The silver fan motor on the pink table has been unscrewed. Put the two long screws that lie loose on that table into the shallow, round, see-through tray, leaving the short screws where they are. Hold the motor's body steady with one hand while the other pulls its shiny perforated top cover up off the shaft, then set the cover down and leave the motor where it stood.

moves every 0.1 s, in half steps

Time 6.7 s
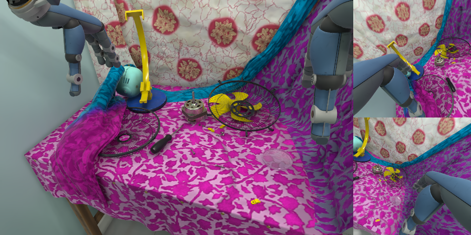C535 R557565347500600500536500593154t526483696i537667699m507668700r478668694e529410253 L431569412500600500464500407154t526517696i537333698m507332700r478331694e389417320

R499498498 L499496498
Ri499500500m500497500
Ri496500500m500469498r500484502
Ri493500499m501430477r500434490
R501496498i491500499m503413440r502406454 L501498498
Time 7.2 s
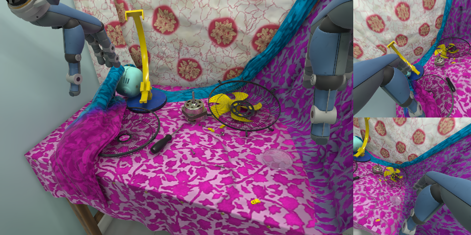C535 R557565347500600500536500593141t526483696i533666698m507633696r478645695e529410253 L431569412500600500464500407154t526517696i537333698m507332700r478331694e388417320

Rm503436432r504418417
Rm503472450r504462425
Rr502492458
Rm500498490
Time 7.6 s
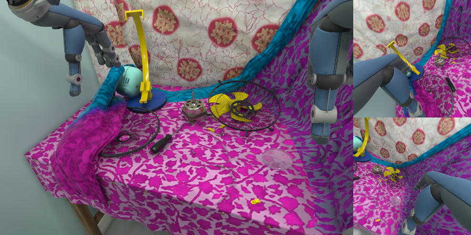C535 R557564347500600500536500593110t526482696i527667697m511570627r482565610e529410253 L431569412500600500464500407154t526517696i537333698m507332700r478331694e389417320

Rm500500493r500500497
R496502501500502500500t500507502i500485502
R486510506500504500500t500512502i500481502
R472524517500510500500i500483501
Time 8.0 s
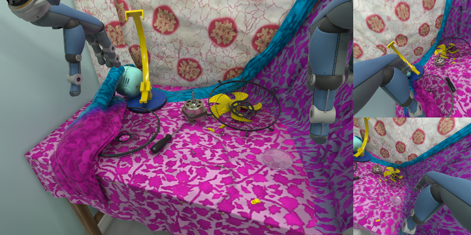C535 R557565347500600500537500593097t527488698i527653700m511570620r482565607e528410254 L431569412500600500464500407154t526517696i537333698m507332700r478331694e389417320

R452540530500518500500t500512500i500487500
R435556544501526498500t500510499i500487500
R420570554501532498500t500510499i500487500
R418572553501530498500t500511500i500487500e347574610
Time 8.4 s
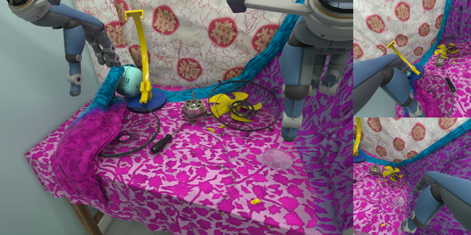C535 R549573353499600499548501588074t527503698i527636700m511570620r482565607e512416267 L431569412500600500464500407154t526517696i537333698m507332700r478331694e389417320

R432558541502524499500t500513500i500487500
R452540528502518499500t500513500i500488494
R468528518502512499500t499511500i501488488
R475524516502510501500t499511500i503488480e456536535 L504494495
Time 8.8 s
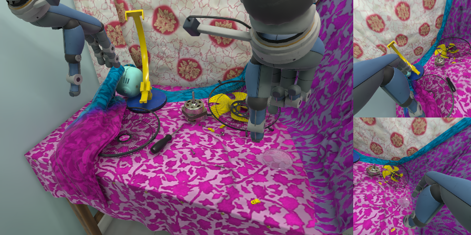C535 R539581359500600500558500581051t527517698i527619694m511570620r482565607e494424277 L431569412500600500464500407154t526517696i537333698m507332700r478331694e389417320

R474522517502510501500t500511496i503490485e472534531
R474522519502510501500t501511491i502490491e489528530
R471524521500510500500t503511484i502490498e500526529
R467528522500512500500t502510482i501488500e507528533
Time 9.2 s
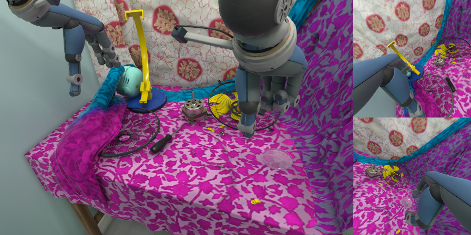C535 R535585363500600500563500578030t528532689i531606678m511570620r482565607e490428280 L431569412500600500464500407154t526517696i537333698m507332700r478331694e389417320

R462532522500514500500t502511487i501495500e508532536
R460536524500516500500t500510493i500495500e507534540
R457540525500516500500t500508498e512538543
R444552536502522501500t500506499e540548557
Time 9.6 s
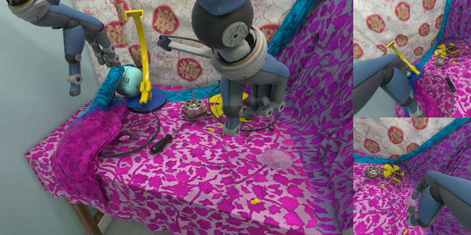C535 R529591367500600500569500573014t529544676i532598679m511570620r482565607e491432285 L431569412500600500464500407154t526517696i537333698m507332700r478331694e389417319

R429566544502528501500t500506500e570566574
R417580555502532501500t501504500i501498499e595588590
R412588558500536500500t502510497i502490496m500500497r500500497e600612600
R411592557499536502500t500503500i500500499m500501500r500499500e593634602
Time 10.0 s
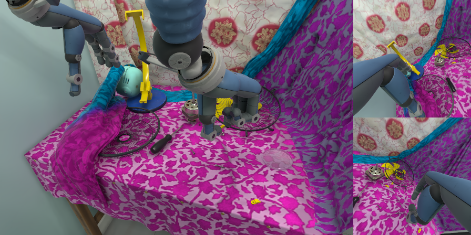C535 R519601374501600500578499562008t529550676i532597678m511570619r482565607e502443296 L431569412500600500464500407154t526517696i537333698m507332700r478331694e389417320

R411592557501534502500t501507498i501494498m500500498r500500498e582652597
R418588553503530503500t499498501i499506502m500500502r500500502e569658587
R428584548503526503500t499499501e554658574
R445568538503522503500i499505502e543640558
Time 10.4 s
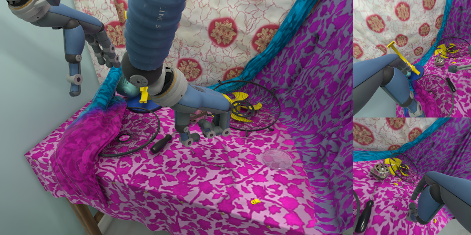C535 R504617384502600499589499545003t530554675i533596678m511570619r482564606e512465310 L431569412500600500464500407154t526517696i537333698m507332700r478331694e389417319

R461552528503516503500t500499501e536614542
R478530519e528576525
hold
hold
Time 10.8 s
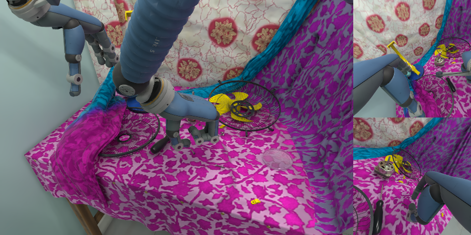C535 R498624388501600499593499538005t530553676i532597679m511570620r482565607e516479315 L431569412500600500464500407154t526517696i537333698m507332700r478331694e389417319

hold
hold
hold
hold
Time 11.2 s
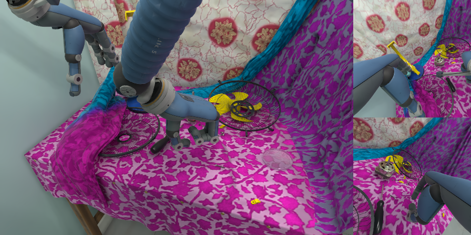C535 R498624388500600500592500538005t530553676i532597679m511570620r482565607e517479315 L431569412500600500464500407154t526517696i537333698m507332700r478331694e389417319

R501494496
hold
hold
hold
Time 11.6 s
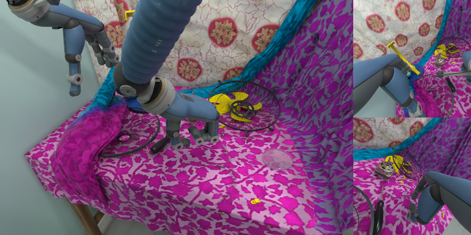C535 R498624388500600500592500538005t530553676i532597679m511570620r482565607e517478315 L431569412500600500464500407154t526517696i537333698m507332700r478331694e389417319

hold
R497498512e514532508
R491500524e517550513
R485504546e512566516
R478508560e503582520
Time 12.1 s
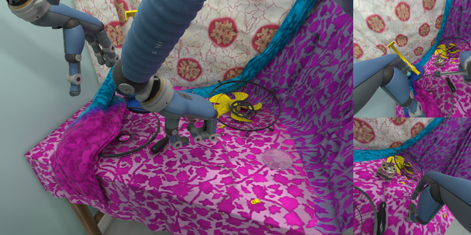C535 R497624392501600499592500538005t530553676i532597679m511570620r482565607e518482316 L431569412500600500464500407154t526517696i537333698m507332700r478331694e389417319

R475510572e497590518
R474512576e482592518
R473514578e470596516
R474518574e469602514
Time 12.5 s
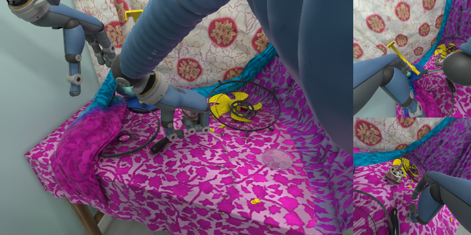C535 R494626402501600498593500538005t530553676i532597679m511570620r482565607e516495319 L431569412500600500464500407154t526517696i537333698m507332700r478331694e389417319

R479528557e474596509
R488536534e482582505
R496538515
R499534504 L501496496
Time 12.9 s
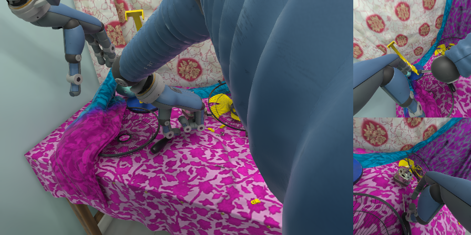C535 R490631411501600498593500538005t530553676i532597679m511570620r482565607e513507320 L431569412500600500464500407154t526517696i537333698m507332700r478331694e389417319

R500526500
R499522498
hold
R497518495
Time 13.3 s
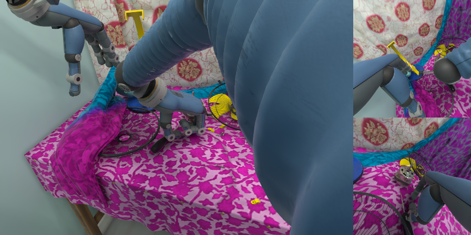C535 R491634412499600499592501538004t529554676i532597679m511570620r482565607e514510320 L431569412500600500464500407154t526517696i537333698m507332700r478331694e389417319

Rt501499500
hold
hold
hold
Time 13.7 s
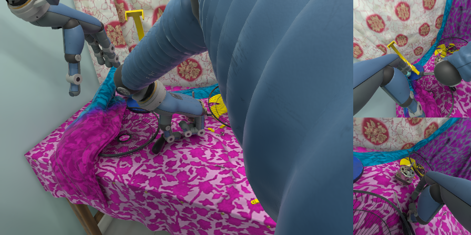C535 R491635412501600500592499538004t530553676i532597678m511570620r482565607e513510320 L431569412500600500464500407154t526517696i537333698m507332700r478331694e389417319

Rt500504500i500498501
Rt500505500i500497501
Ri500497501
R497502495t500503500i500496501
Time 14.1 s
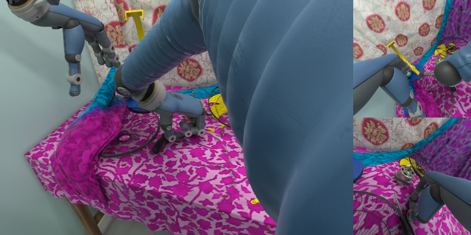C535 R491635412501600500592499538000t530558676i533594678m511570620r482565607e513510320 L431569412500600500464500407154t526517696i537333698m507332700r478331694e389417319

Rt499503500i500496501
Ri500496501
Rt500503500i501496501
Rt500503500i500496501
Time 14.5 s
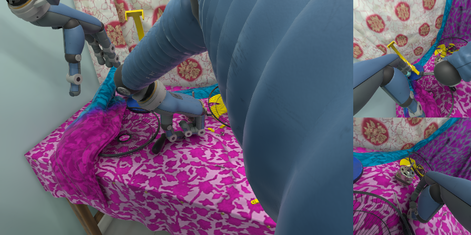C535 R491635412501600500592499538000t529560676i533589678m511570620r482565607e513510320 L431569412500600500464500407154t526517696i537333698m507332700r478331694e389417319

Rt500504500i500496501
Rt500504500i500496501
Rt500499500i500500501
Rt500502499i500498499m500500498r500500498
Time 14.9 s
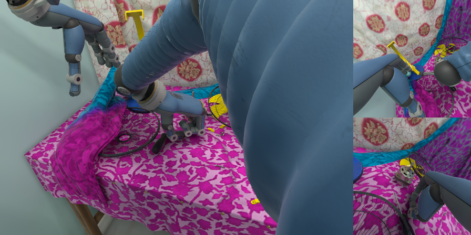C535 R491635412501600500592499538000t529562676i533586678m511570619r482565607e513510320 L431569412500600500464500407154t526517696i537333698m507332700r478331694e389417319

Rm500500495r500500495
Rt501504499i501497499m500499495
Rt500502499i500499500m500499495r500500495
Rm500500495r500500495
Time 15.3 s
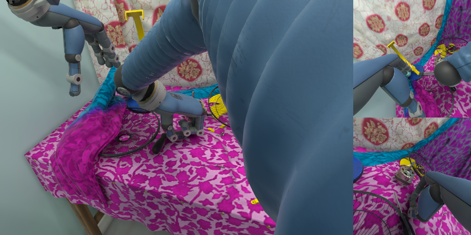C535 R491636412501600500592499538000t529564676i534586677m511569614r482565601e513510320 L431569412500600500464500407154t526517696i537333698m507332700r478331694e389417319

Rt500502499i500497500m500500495
Rm500500495r500501496
R498494493m500500495r500501496
R498488493m500501496
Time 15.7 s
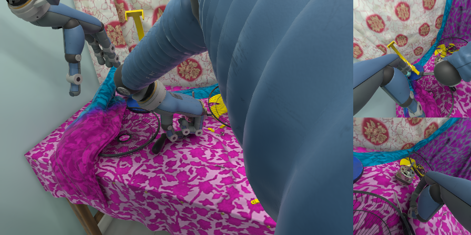C535 R490635412500600500592500538000t529563676i534585678m511570607r482566595e513510320 L431569412500600500464500407154t526517696i537333698m507332700r478331694e389417319

R498482493t501503499m500501497r500502497
R501476496m500502498
R502470499r500502498
R503464497 L501496496
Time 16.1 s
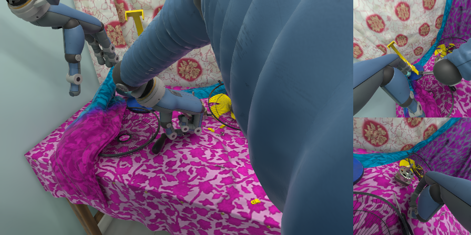C535 R490633412500600500592500538000t529563676i534585678m511571605r482568593e513508320 L431569412500600500464500407154t526517696i537333698m507332700r478331694e389417319

R509454492
R518446489
R525448486
R527458485
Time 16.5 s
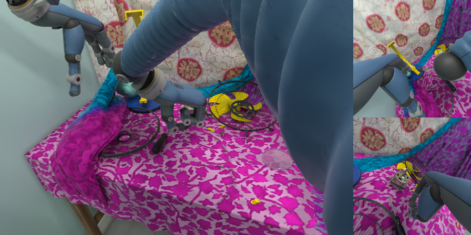C535 R493625410501600500592499538000t529563676i534585678m511572604r482568592e517501319 L431569412500600500464500407154t526517696i537333698m507332700r478331694e389417319

R520474487
hold
hold
hold
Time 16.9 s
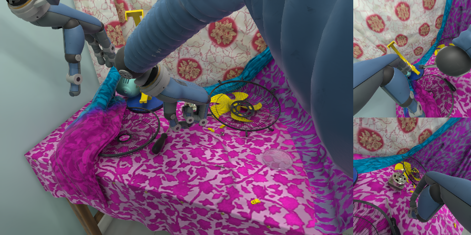C535 R495623409500600500592500538000t529563676i534585678m511572604r482568592e519498319 L431569412500600500464500407154t526517696i537333698m507332700r478331694e389417319

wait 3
R503496497
hold
R504496495
hold
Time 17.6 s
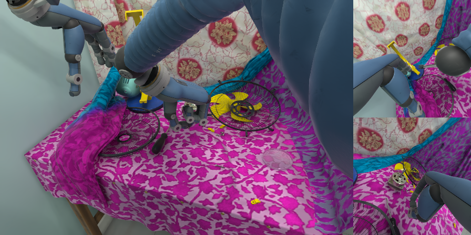C535 R495623409500600500592500538000t529563676i534585678m511572604r482568592e520498319 L431569412500600500464500407154t526517696i537333698m507332700r478331694e389417319

hold
hold
hold
R513496491500498500500
R530498484500494500500
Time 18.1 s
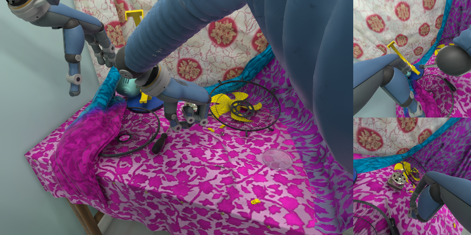C535 R496623409501600500592500539000t529563676i534585678m511572604r482568592e520498319 L431569412500600500464500407154t526517696i537333698m507332700r478331694e389417319

R559498469500486500500
R586498456500480500500
R610498444499476502500
R627496437499472502500
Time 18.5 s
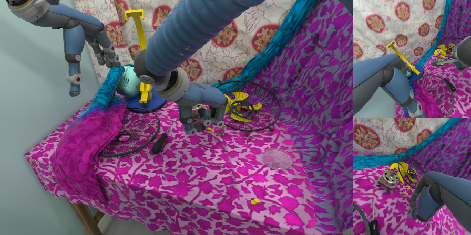C535 R508623403501600501588499548000t529563676i534585678m511572604r482568592e531491316 L431569412500600500464500407154t526517696i537333698m507332700r478331694e389417319

R632498432499470502500
R635498431498470501500
R635498431498470501500
R635498431498470499500
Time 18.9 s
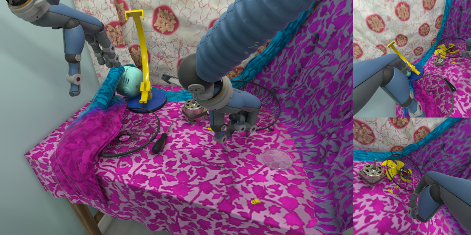C535 R529623393500600501578499563000t529563676i534585678m511572604r482568592e552482308 L431569412500600500464500407154t526517696i537333698m507332700r478331694e388417319

R635498429498470499500
R635498431498470499500
R630500432498472499500
R623502436498474499500
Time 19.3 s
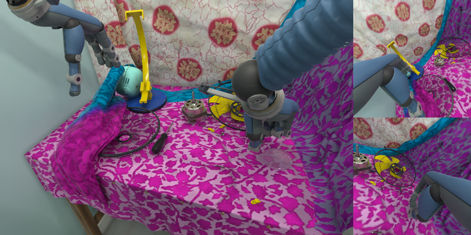C535 R550624382500600501566499575000t529563676i534585678m511572604r482568592e570476296 L431569412500600500464500407154t526517696i537333698m507332700r478331694e388417319

R601516446498478499500e584508441
R576528460498484499500
R545542475
R522548488500498500500
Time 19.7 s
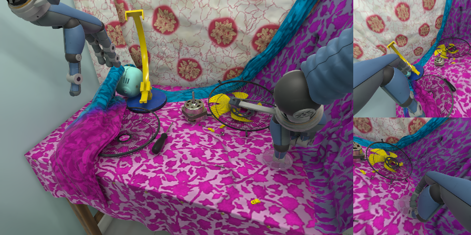C535 R562628376500600500559500581000t529563676i534585678m511572604r482568592e582477287 L431569412500600500464500407154t526517696i537333698m507332700r478331694e388417319

R506544495
R501534496
R499520498
hold
